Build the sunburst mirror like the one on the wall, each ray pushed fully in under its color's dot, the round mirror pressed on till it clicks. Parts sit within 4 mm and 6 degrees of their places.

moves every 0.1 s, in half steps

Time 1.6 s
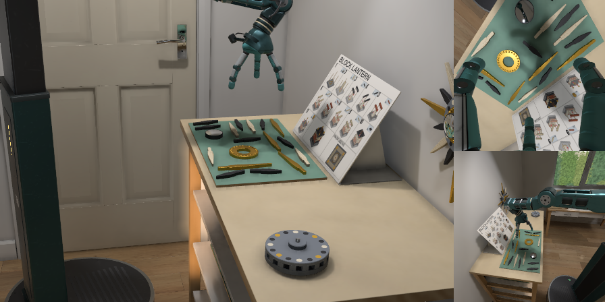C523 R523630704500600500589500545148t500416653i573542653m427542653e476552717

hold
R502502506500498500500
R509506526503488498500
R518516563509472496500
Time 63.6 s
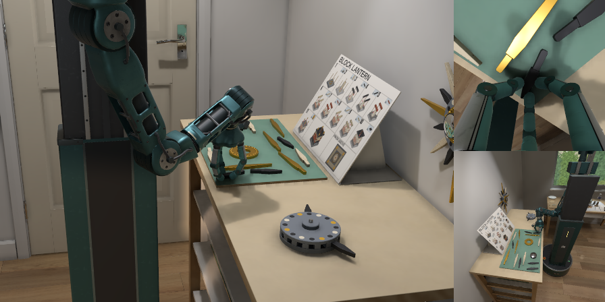C523 R500678641500600500540500408021t500481653i517510653m485509653e460640583

Rt500504498i496498498m503498498
Rm501499499
hold
hold
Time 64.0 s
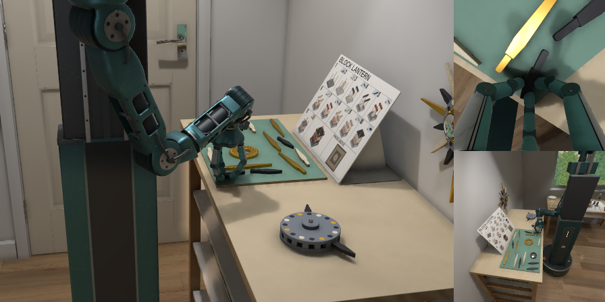C523 R500679641500600500540500408019t500481652i516509652m486508652e460640583

R500486500
R504470495500504500500i497497499
R517460473498528501500
R533462442497558502500
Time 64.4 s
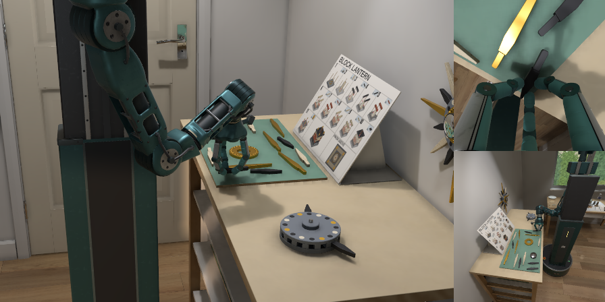C523 R503672637500600499526499404019t500481652i516509652m486508652e460640582

R549468411496578501500
R560472391496588501500
R563478381496592501500i497497498
R562480380497590500500i497497498
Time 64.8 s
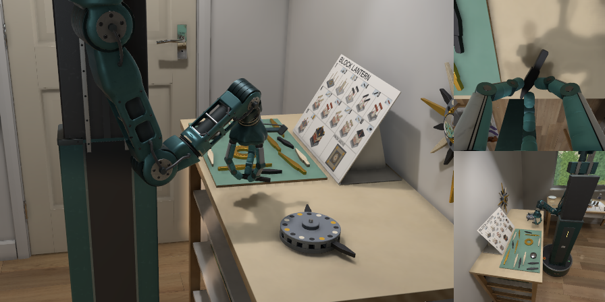C523 R515667613497600498462497408019t500481652i516509652m486508652e459642574

R558482385499586498500i497497498
R550484395499578496500i498497499
R538488419499558496500i498497499
R525492445499538496500i498497499
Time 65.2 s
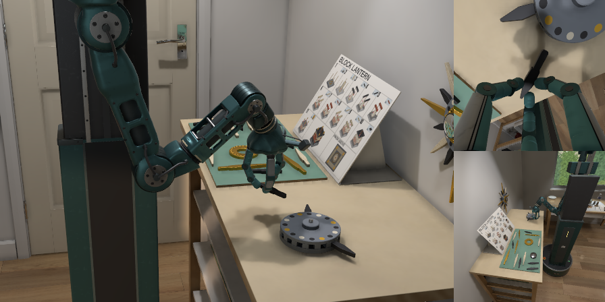C523 R524664593499600500422499437019t500481652i516509652m486508652e458642568

R511496475499518496500i498497499
R503500493i498497499m500499500
Ri498496499m500499500
Ri497496499m500499500
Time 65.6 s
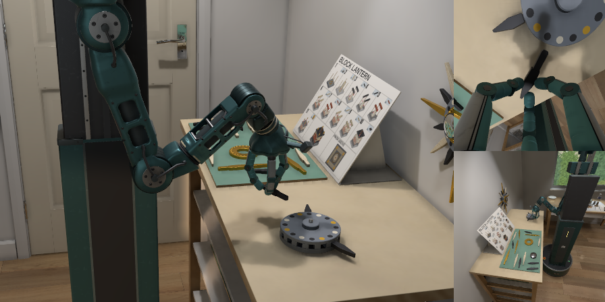C523 R525663591500600500419500441019t500481652i516509652m486508652e458643567

R500502500i497496498
R500516500i497497498m500499499
R500532500499502498500i498497498m500499499
R498550501498502497500i498497499m500499500
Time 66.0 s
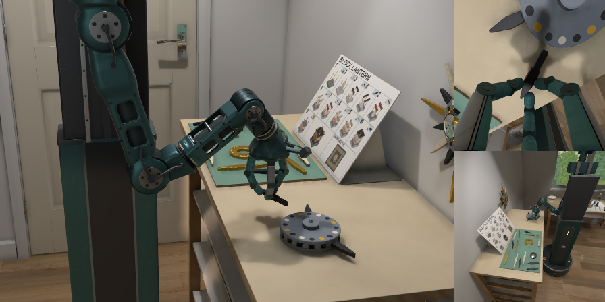C523 R525668591501600499419500442019t500481652i516509652m486508651e456643567

R498558501i498497499m500499500
R499548498i498497499m500499500
R500528497i497497499m500499500
R504512495i497497499m500499500
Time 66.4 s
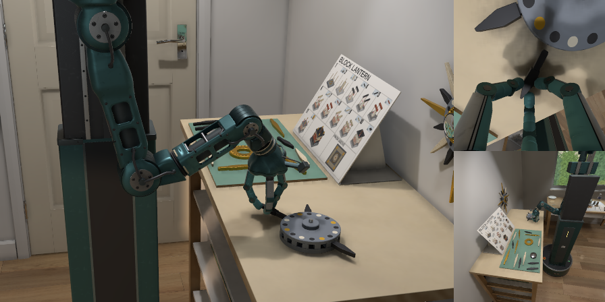C523 R525677591501600499419500442019t500481652i516509652m485508652e451644566

R507504493i497497499m500499500
R510500490i497497498m500499500
R511498487i497497498m500498500
R514498482i497497498m500498500
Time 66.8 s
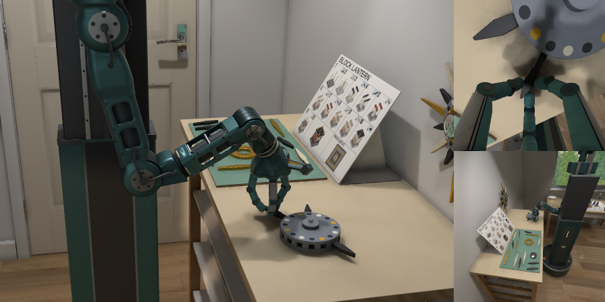C523 R527677589502600499419501442019t500481652i516509652m485508652e452644565

R521500478i498497499m500498500
R521500478i498497499m500498500
R518500480i498497498m500498499
R509500489i497497498m500498499
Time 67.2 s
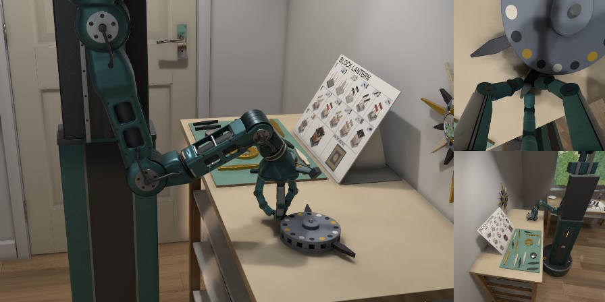C523 R531677584501600499419501442019t500481652i516509652m486508652e455643565

Ri498497498m500498499
Ri498497499m500498500
Ri498497499m499498500
Rt500503499i498498499m500499500
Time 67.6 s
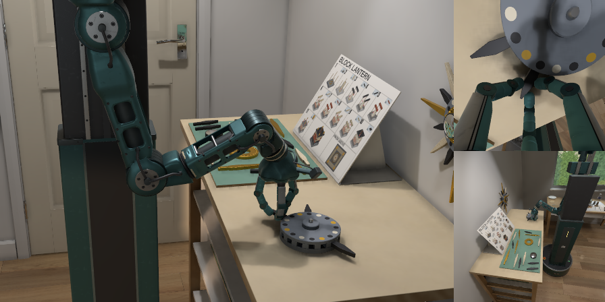C523 R531677584502600499419501442019t500481652i516509652m485508652e455643565

R500498500t500501500i499499500
R500494500t500499500i501500500m499500500
R500482500t500499500i501501500m499501500
R501470502500496500500t500501500i500500499m500500499
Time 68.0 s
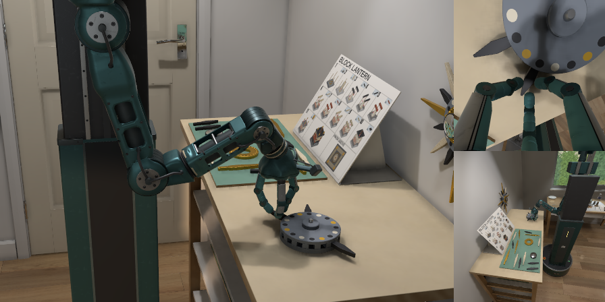C523 R531674584502600499419501442021t500480653i516509652m485509652e456643565

R504464522498484504500t500499500i501501500m498501500
R507464547496466505500t500497499i503502500m496502500
R511472583497448507500t500497500
R511480615497436507500m497502501
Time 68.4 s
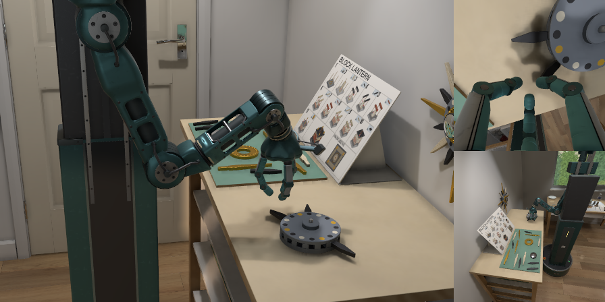C523 R533668597499600497440497420027t500478652i519511652m482510652e465640569

R510486631499434506500
R507488633502438503500
R504490633504442502500
R501490632506444501500
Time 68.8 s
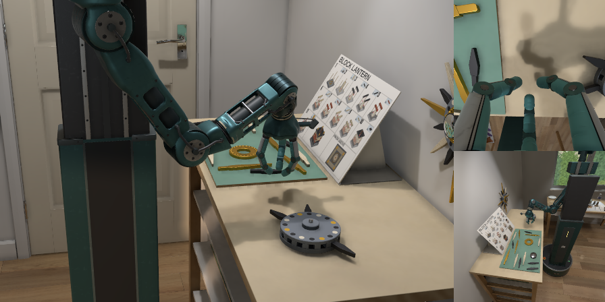C523 R535665626498600496482496402028t500477653i519511652m481511653e477633581

R499490626506450498500
R500490613506458498500
R499494584506470498500
R498496556505482497500
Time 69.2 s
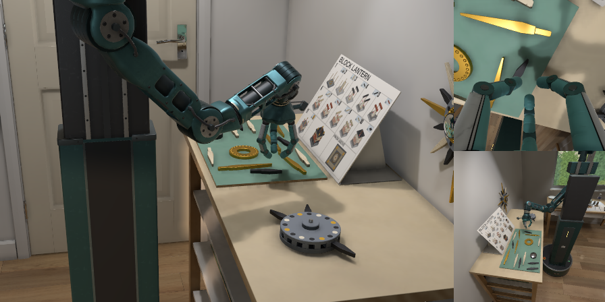C523 R534664648500600499510499400028t500477653i519511652m481511653e484623594

R499498526503492498500
hold
hold
hold
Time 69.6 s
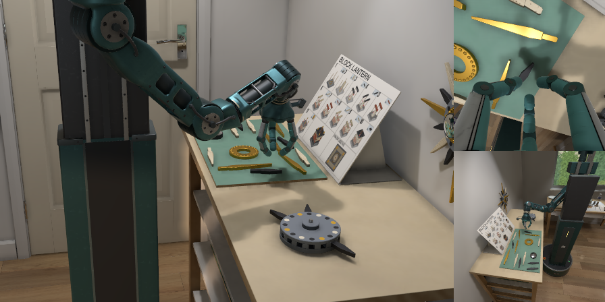C523 R534663650500600500512500401028t500477653i519511652m481511653e484622596

R500518500
R500538500
R497558500
R497566500
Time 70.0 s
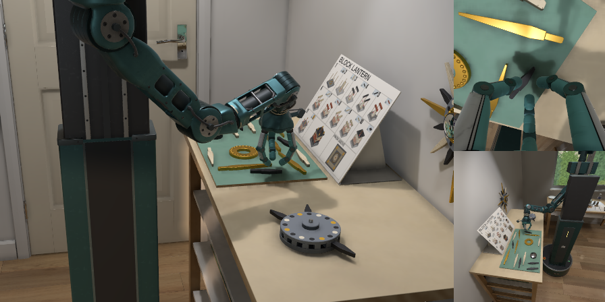C523 R534673650500600500512500401028t500477653i519511652m481511653e483623595

R499554498
R499534498
R499516498
hold
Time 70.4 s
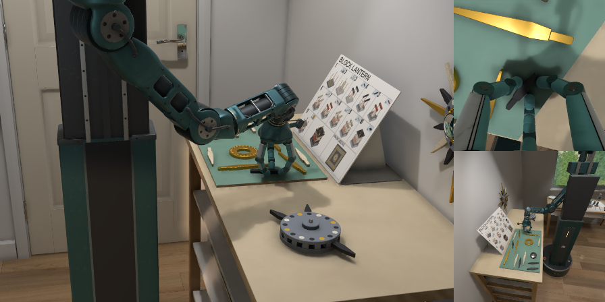C523 R534678650500600500512500401028t500478652i519511652m481511652e482624594

Rt500505500i497498500m504498500
hold
Rt500505500m504498500
R500504500498500501500t500501500i496498500m499500500
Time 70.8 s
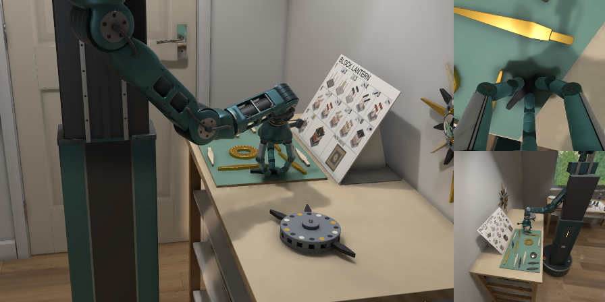C523 R534678650500600500512500401022t500481653i517510652m483510653e482624594

hold
Rt500503499i498499499m504498499
Rm505497498
Rt500504499
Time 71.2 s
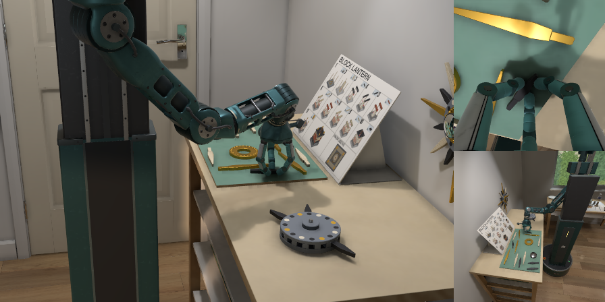C523 R534678650500600500512500401020t500482653i516509652m484509652e482624595

hold
hold
R500490497
R501474492500502500500
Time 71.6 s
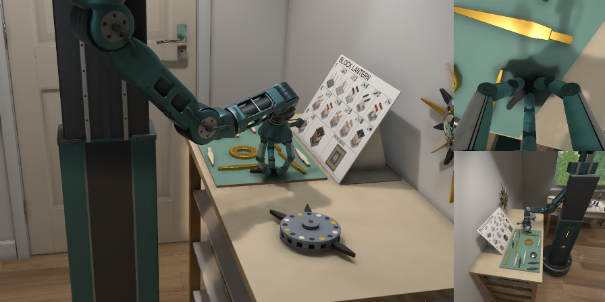C523 R534677650500600500512500401020t500482653i516509652m484509652e482624594

R506460471500510500500
R510458441501522502500
R518464408501532502500
R522472386498536504500
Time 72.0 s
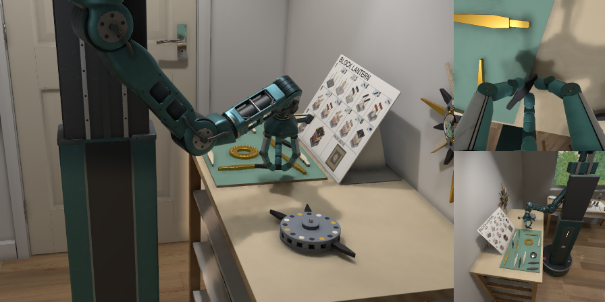C523 R537669635499600501494501400020t500482653i516509652m484509652e481628588

R522478376495540503500
R522480373497544502500
R521484374497546502500
R518486374496546501500
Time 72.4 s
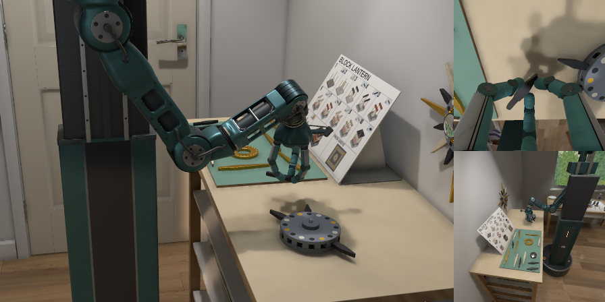C523 R541665607498600500462499408020t500482653i516509652m484509652e478633576

R517486372496548501500m503497499
R516488371496550501500
R513490370497552500500
R513494370497554500500t500504498m503497499
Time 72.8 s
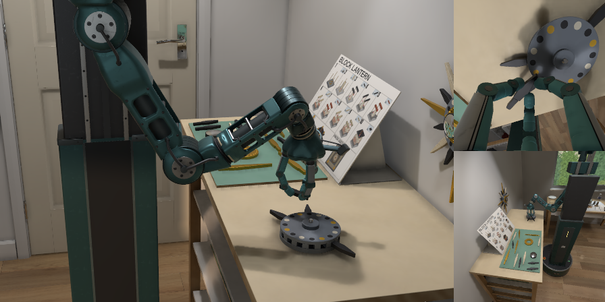C523 R544662580497600500430498429020t500482653i516509652m484509653e476636565

R511496371498554501500m503497498
R509498371500556500500m503497498
R506502370499556498500m503497498
R502504373496554498500m503497499
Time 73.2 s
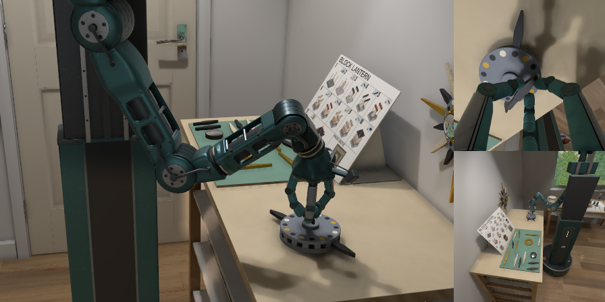C523 R546662551498600501407498464020t500482653i516509652m484509652e474636556

R501504381496550498500m503497499
R500504394498546497500m503497499
R502504420498534497500m503497498
R500504448498520497500m503497498
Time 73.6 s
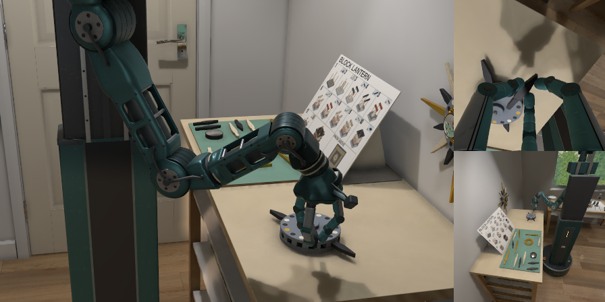C523 R546663531500600500400500493020t500482653i516509652m484509652e473636549

R500502476499510498500m503497498
Rm503497498
Rm503497498
Rm502497498
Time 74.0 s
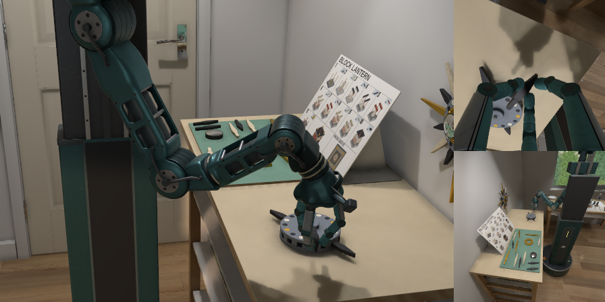C523 R546663529500600500400500496020t500482653i516509652m484509652e473636548

R500502500m502497499
R500514503m502497499
R500532503m503497499
R500550503500498500500m503496498
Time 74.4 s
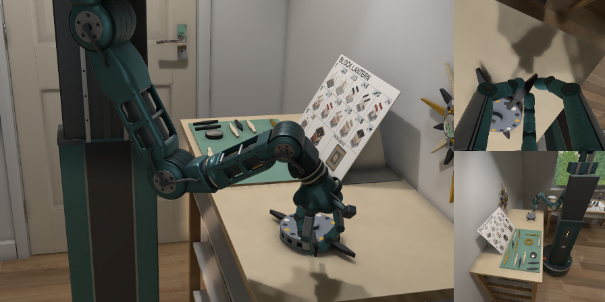C523 R546668529500600500400500495020t500482653i516509652m484509652e472637549

R500558503m503496498
R500546503m503497499
R502526503m502497499
R502510506m502497499
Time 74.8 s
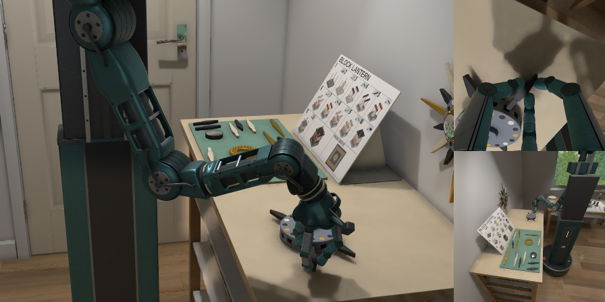C523 R546677530500600500400500495020t500482653i516509652m484509652e469638550

R500504510m503496498
R499500513m503496498
R500500514m503497498
R502500523i501500500m503497499
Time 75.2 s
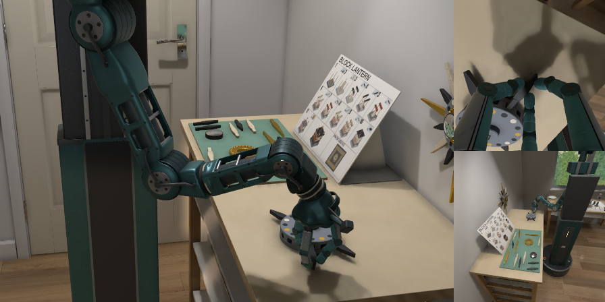C523 R546677533500600500400500495020t500482653i516509652m484509652e468639551

R502500530m502497499
R500500532m502497499
R501500526i499499500m503497499
R500500514i499499500m503497499
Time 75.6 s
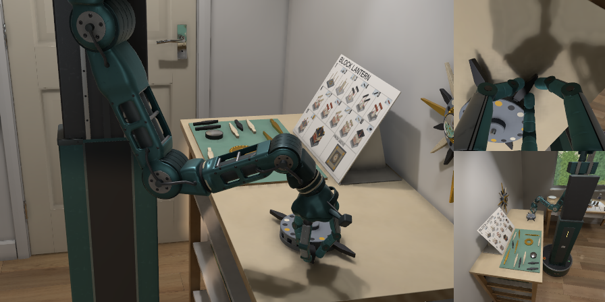C523 R546677539500600500400500495020t500482653i516509652m484509652e468639553

Rm503497499
Rm502497499
Rm502497499
Rt500503499m502498499
R501498502t500501500i500499500m501499500
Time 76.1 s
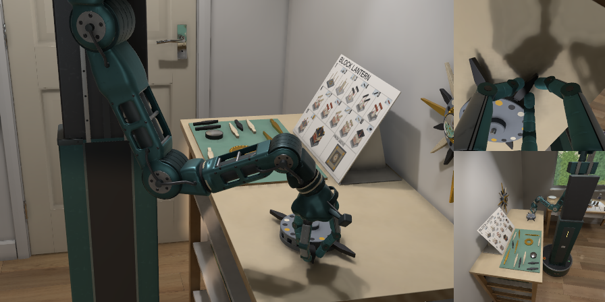C523 R546677539500600500400500495020t500482653i516509652m484509652e468639554

R501494502t500499500i501500500m499500500
R500482500t500499500i501501500m499501500
R500468503500498500500t500501500i500500499m500500499
R499456516499490498500t500499500i501501500m499501500
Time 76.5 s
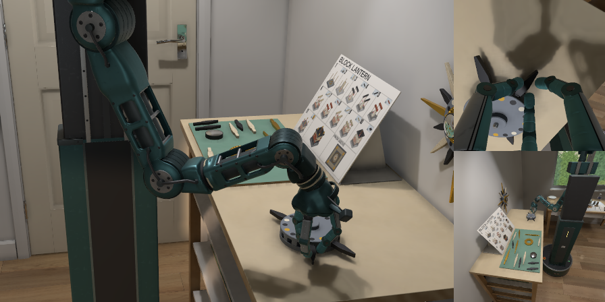C523 R546673540500600500400500494022t500480653i517510652m484509652e469639553

R495450538499478498500t500497499i503502500m497502500
R491450573498462501500
R485458606500448503500
R481472624501442504500t500499500
